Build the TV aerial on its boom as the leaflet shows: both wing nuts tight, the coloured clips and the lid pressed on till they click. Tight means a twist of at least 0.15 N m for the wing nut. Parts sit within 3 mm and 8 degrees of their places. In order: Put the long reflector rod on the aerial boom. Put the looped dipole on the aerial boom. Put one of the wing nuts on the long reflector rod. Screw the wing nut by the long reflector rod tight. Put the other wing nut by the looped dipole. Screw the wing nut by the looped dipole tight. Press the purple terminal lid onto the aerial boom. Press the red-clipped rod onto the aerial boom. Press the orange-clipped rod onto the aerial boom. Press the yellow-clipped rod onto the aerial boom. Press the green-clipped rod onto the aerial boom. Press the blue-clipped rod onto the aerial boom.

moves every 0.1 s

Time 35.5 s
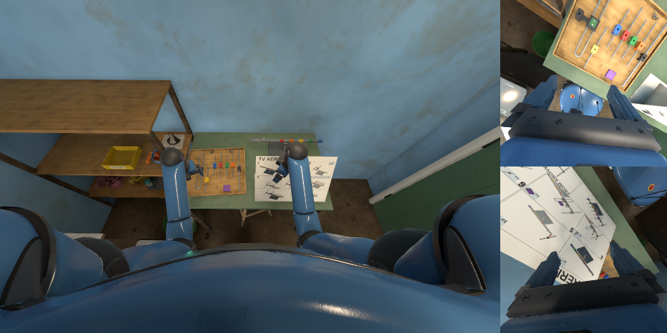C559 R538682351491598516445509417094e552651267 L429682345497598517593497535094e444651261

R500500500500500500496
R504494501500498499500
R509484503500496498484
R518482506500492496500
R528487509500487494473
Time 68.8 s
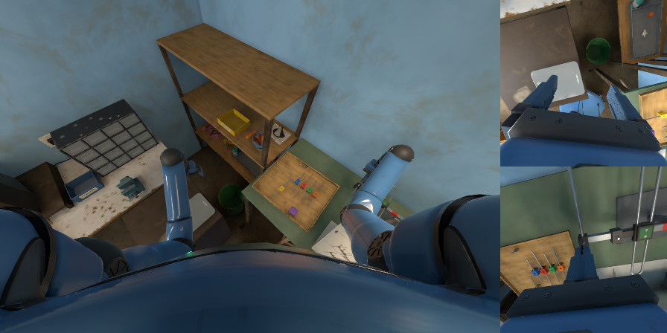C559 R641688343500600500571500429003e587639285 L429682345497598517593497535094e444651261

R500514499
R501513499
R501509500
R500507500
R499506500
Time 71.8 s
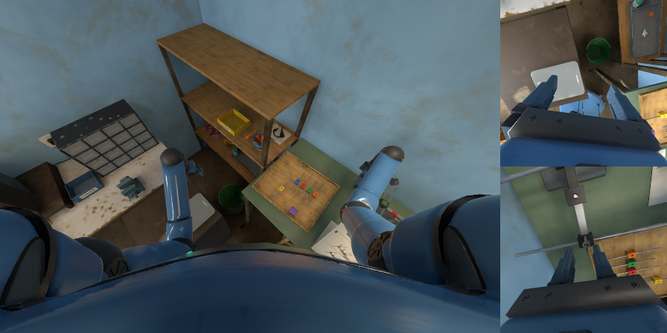C559 R640695348500600500427500431036e587638287 L429682345497598517593497535094e444651261

R499500517500494500500
R505500513500493500500
R510499509500493500500
R514499504501493500500
R516500499501493500500
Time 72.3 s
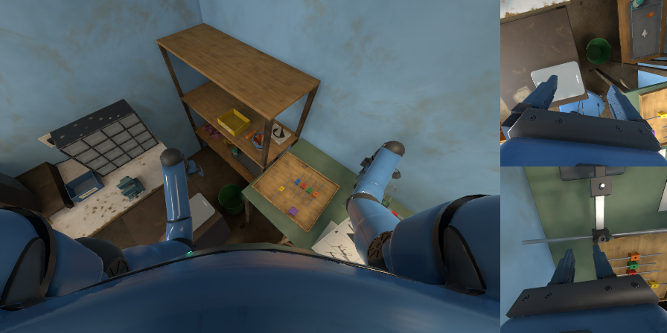C559 R644695353500600500437500422036e591632293 L429682345497598517593497535094e444651261

R516500493500493500500
R516499489500494500500
R512500486500494500500
R507500485500493500500
R501500485500493500500
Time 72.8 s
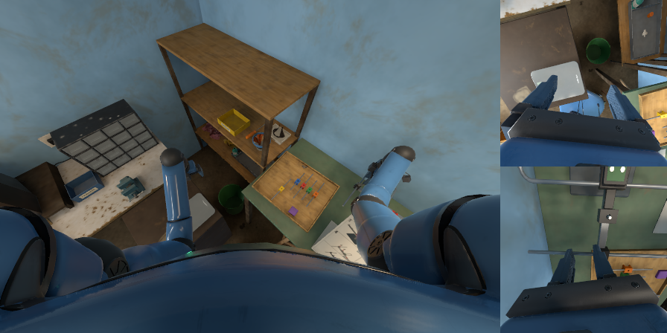C559 R651695347500600500447500415036e595632290 L429682345497598517593497535094e444651261

R496500487500493500500
R490500490500493500500
R486500494500493500500
R482500499500494500500
R480500503499494500500
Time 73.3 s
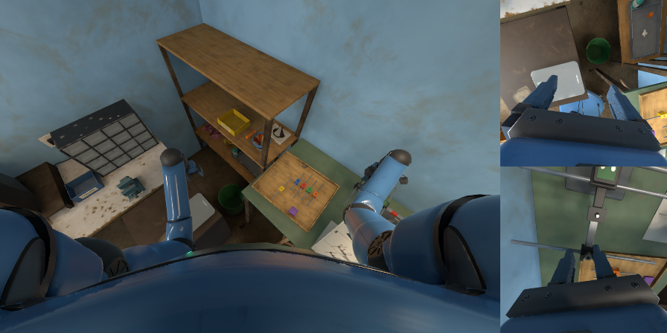C559 R644695343500600500459500409036e589637286 L429682345497598517593497535094e444651261

R480500507499493500500
R482500512500493500500
R486500513500493500500
R491500514500493500500
R499500514500494501500
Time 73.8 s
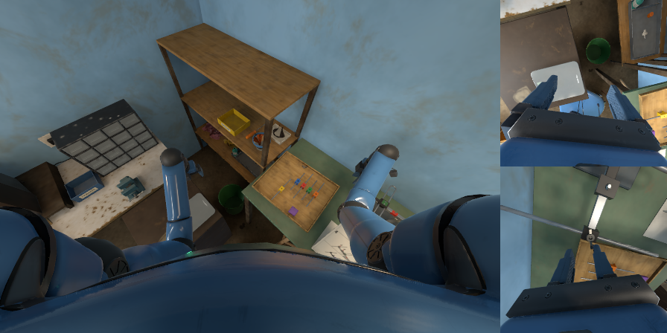C559 R636695350500600499472500404036e586638288 L429682345497598517593496535094e444651261

R505500513500494501500
R511499510501493500500
R514499506501493500500
R517499502500494500500
R519499498500493500500
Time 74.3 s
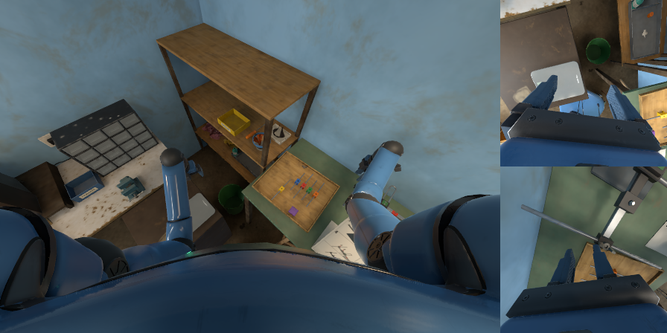C559 R644695353500600500484499401036e591633293 L429682345497598517593496535094e444651261

R518500493500493500500
R514500490500493499500
R507500488500493499500
R502500486500494500500
R496500486500494500500
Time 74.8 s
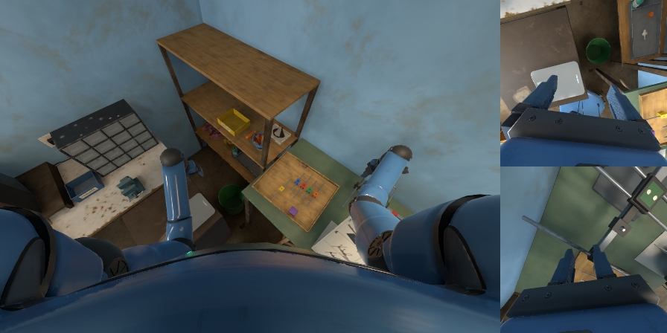C559 R648695347500600500497500400036e593633290 L429682345497598517593497535094e444651261

R490500488500493500500
R484500490500493500500
R480500494500493500500
R478500498500493500500
R479500502500493500500
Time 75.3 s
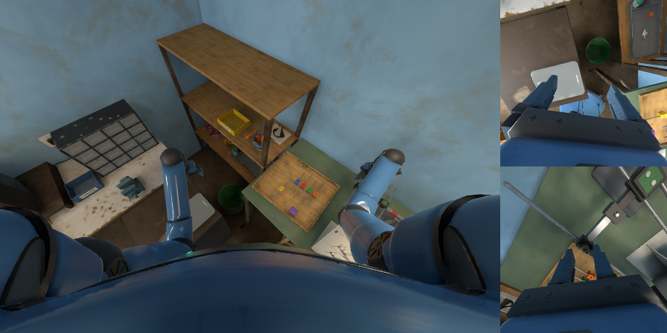C559 R639695344501600500511500401036e586639285 L429682345497598517593497535094e444651261

R482500506500494500500
R486500509500494501500
R493500512500493501500
R498500514500493500500
R505500513500493500500
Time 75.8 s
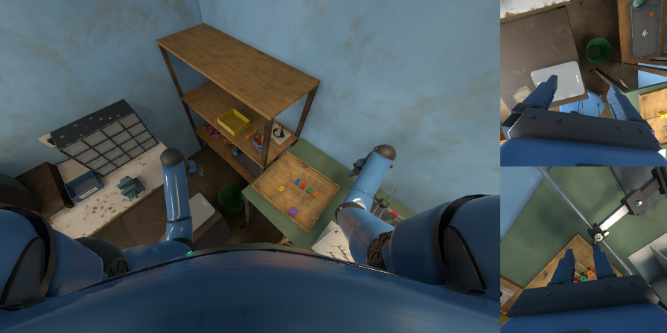C559 R634696350500600500524500403036e584639287 L429682345497598517593497535094e444651261

R510500512500494500500
R515499510500494500500
R518499506500493500500
R519499501500493500500
R516500497500493500500
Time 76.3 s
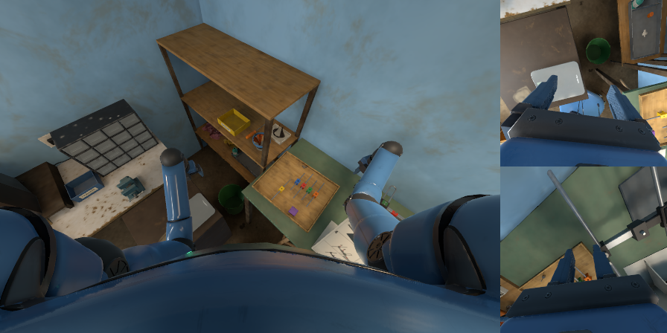C559 R643695353500600500536500407036e590633292 L429682345497598517593497535094e444651261

R512500493500493500500
R508499489500494499500
R502499486500494499500
R496500485500493500500
R490500484500493500500
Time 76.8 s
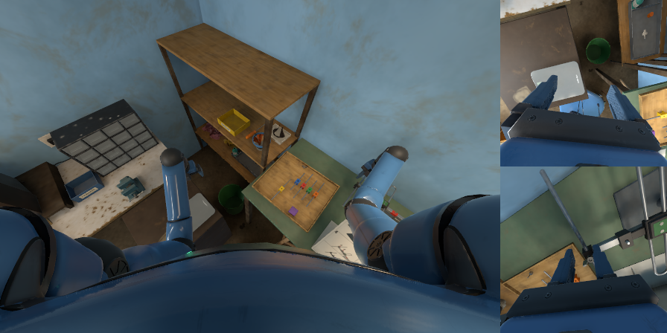C559 R644695347500600500548500412035e590635289 L429682345497598517593497535094e444651261

R486500485500493500500
R482500488500493500500
R480500492500493500500
R481500497499494500500
R484500502500494500500
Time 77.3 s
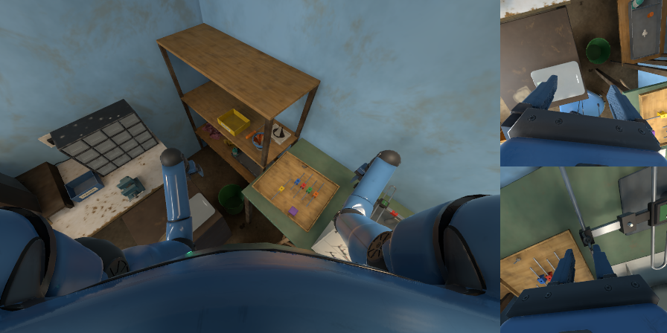C559 R634695343501600500559500419036e583642282 L429682345497598517593497535094e444651261

R488501507500493501500
R492501511500493501500
R498500514500493500500
R504499516500493500500
R509499515500494500500
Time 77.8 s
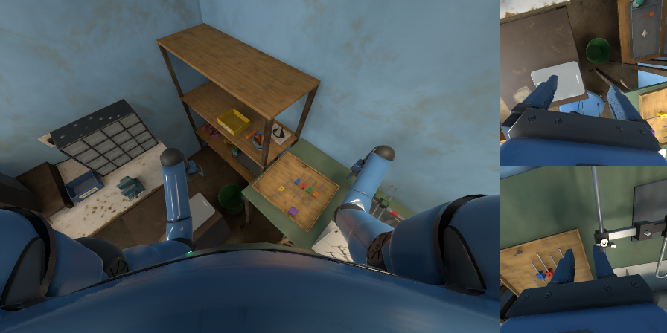C559 R633696349500600500569500428036e583640286 L429682345497598517593496535094e444651261

R512499514500494500500
R515500510500493500500
R516500505500493500500
R515500499500493500500
R513499494501493500500
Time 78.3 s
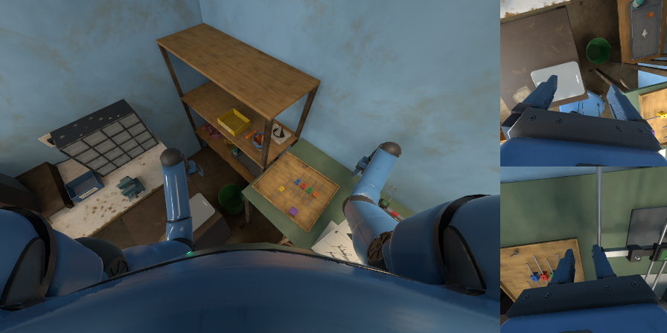C559 R641696352500600500578500438035e589634291 L429682345497598517593497535094e444651261

R508499488501493499500
R503499484500494499500
R498500481499494500500
R495500482500492500500
R497501487500488500500
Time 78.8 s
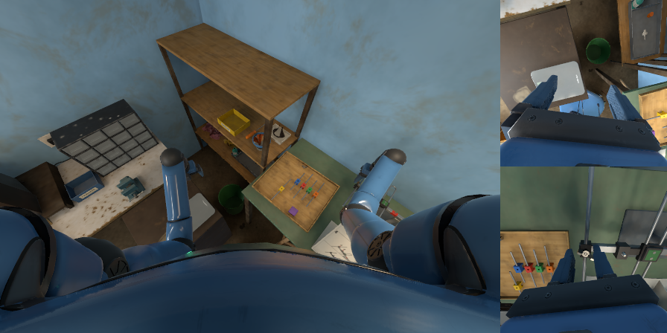C559 R641696344500600500587500450036e587639285 L429682345497598517593497535094e444651261

R501500494500482500494
R502499499500467500500
R501500501499457500500
R500500501499471500500
R499500500500490500500
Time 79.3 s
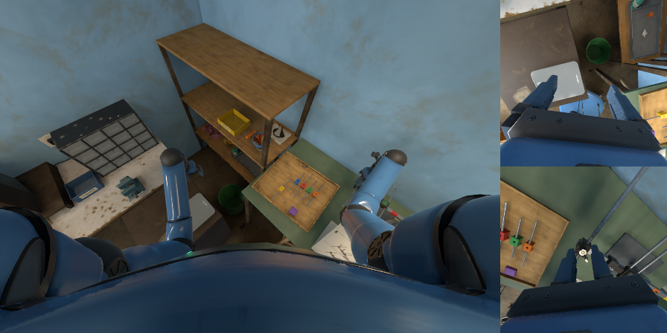C559 R642696343500600500600500501030e587639285 L429682345497598517593497535094e444651261

hold
R500499499500500500470
hold
hold
hold
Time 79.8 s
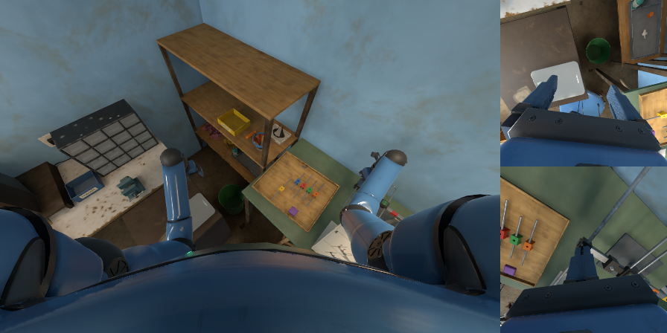C559 R641696343500600500600500501003e587639285 L429682345497598517593496535094e444651261

hold
hold
R501500500500521500500
R501500500500541500500
R501500500500546500500
R501500500500547500500
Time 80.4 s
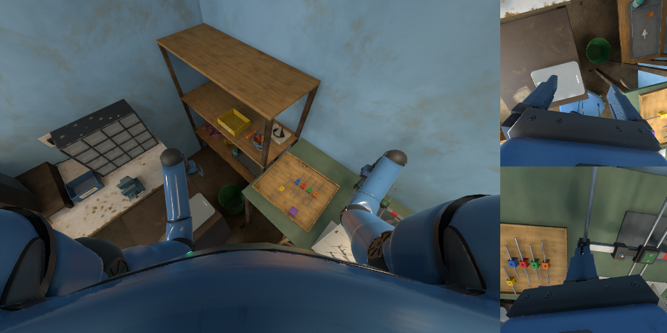C559 R641696343500600500585500447003e587639285 L429682345497598517593496535094e444651261

R501500500500547500500
R501500500500548500500
R501500500500548500500
R501500500500545500500
R501500500500528500500
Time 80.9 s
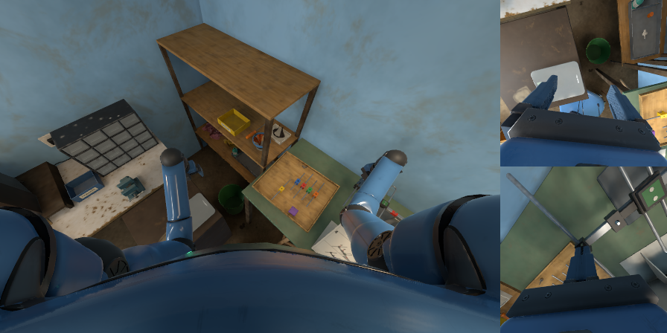C559 R641696343500600500518500402003e587639284 L429682345497598517593496535094e444651261

R501500500500511500500
hold
hold
R501500500500502500527
hold
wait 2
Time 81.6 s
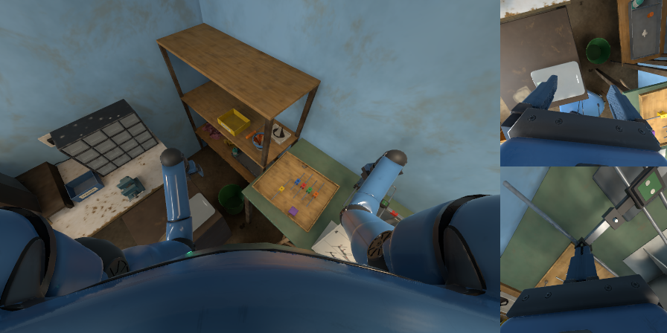C559 R641696343500600500514500401003e587639285 L429682345497598517593496535094e444651261

hold
hold
hold
hold
hold
hold
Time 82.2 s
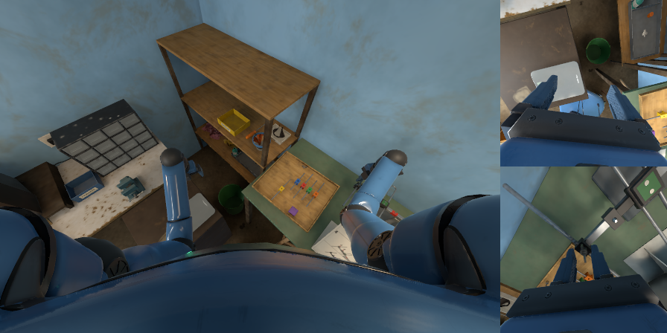C559 R642696343500600500513500401030e587639285 L429682345497598517593496535094e444651261

R498489502500501500500
R493478505500502500485
R482477514500505499500
R471482523500508500500
R464489529500509500500
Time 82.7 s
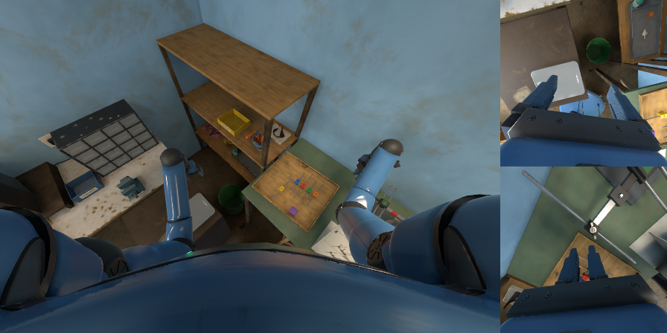C559 R632686351500600500503500400015e584639287 L429682345497598517593497535094e444651261

R462496531500510500500
R462502531500510501500
R463505531500510501500
R463506530500510500500
R463507530500510500500
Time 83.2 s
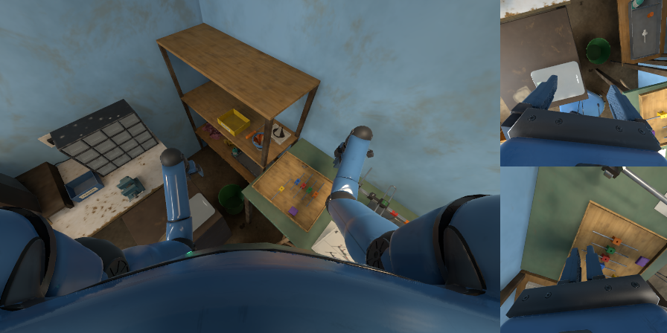C559 R610688368501600499484499401015e577637295 L429682345497598517593497535094e444651261

R462508530501510500500
R462509530501510500500
R463510530500510500500
R465510529500509501500
R471509524501508501500
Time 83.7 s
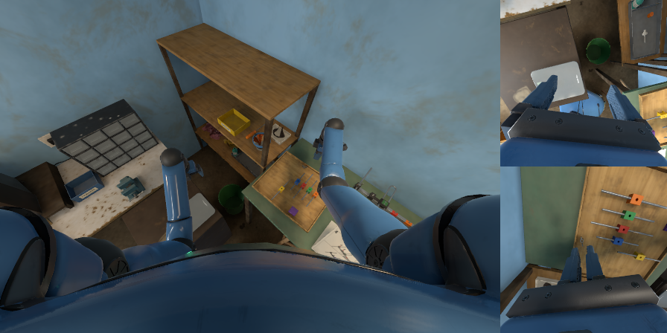C559 R590694384500600499465499406015e570630307 L429682345497598517593497535094e444651261

R478507517501506500500
R488503509
hold
hold
hold
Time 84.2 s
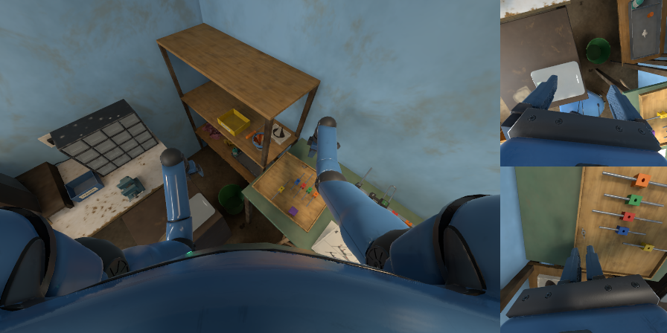C559 R586695388500600500462500408015e568627311 L429682345497598517593497535094e444651261

R500500499 L500500500
R500505500e500505499 L500505500e500505500
R500512500e500513500 L500512500e500513500
R500519500e500519500 L500519500e500519500
R500524500e500520500 L500524500e500521499
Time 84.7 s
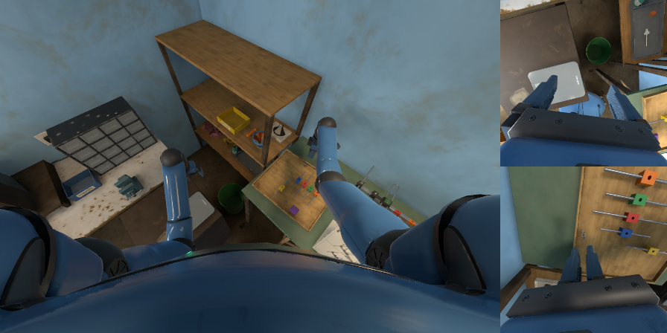C559 R586696388500600500462500408015e568626310 L429683345497598517593496535094e444650261

R500525500e500520501 L500526500e500521498
R500522500e500520500 L500522499e500520499
R500519500e500520500 L500519499e500520500
R500518500e500520500 L500518500e500520500
R500515500e500521499 L500515500e500520502
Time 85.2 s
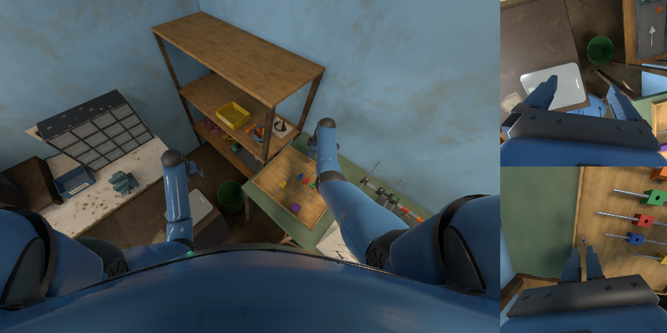C559 R586697388500600500462500408015e568627311 L429684345497598517593497535094e444652260

R500508500e500516499 L500508500e500514502
hold
hold
R500500499500501500500
hold
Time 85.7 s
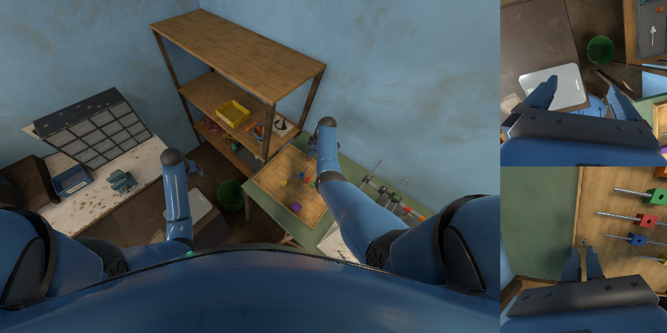C559 R586695388500600500461500408015e568628311 L429682345497598517593497535094e444651261

hold
R500506499
R500513499
R500517499500501500500
R500519499
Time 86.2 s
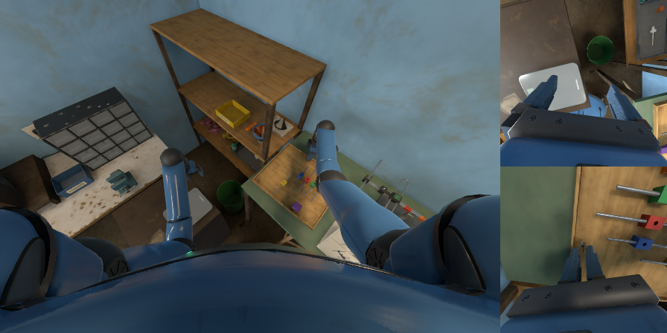C559 R586701387500600500460500408015e568627311 L429682345497598517593497535094e444651261

R500518500
R500514500
R500508500
hold
R500500500
R500500499500500500485
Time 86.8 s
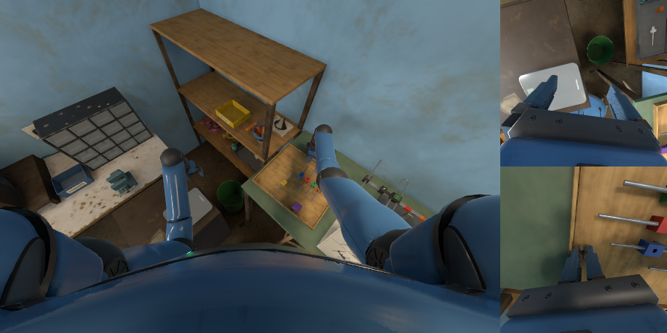C559 R586707387500600500460500408015e569625313 L429682345497598517593497535094e444651261

hold
hold
hold
hold
hold
R500499500 L500499500
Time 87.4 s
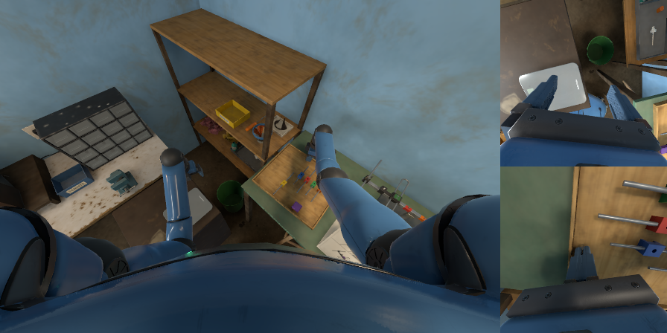C559 R586706387500600500460500408003e569625313 L429682345497598517593497535094e444651261

R500495500e500495500 L500494500e500495500
R500488500e500488500 L500487500e500487500
R500480500e500483499 L500481499e500482500
R499475500e500483498 L500476499e500480501
R499476499e500483498 L500476499e500480501
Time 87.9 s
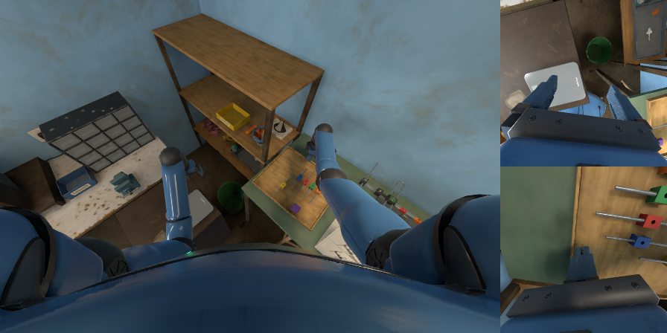C559 R586705388500600500460500408003e568627312 L429680345497598517593496535094e444652261

R500479499e500481499 L500479500e500480500
R500480500e501480500 L500480500e500480500
R500480501e501480500 L500481500e500480500
R500482500e500480500 L500482500e500481500
R500481500e500481500 L500481500e500480500
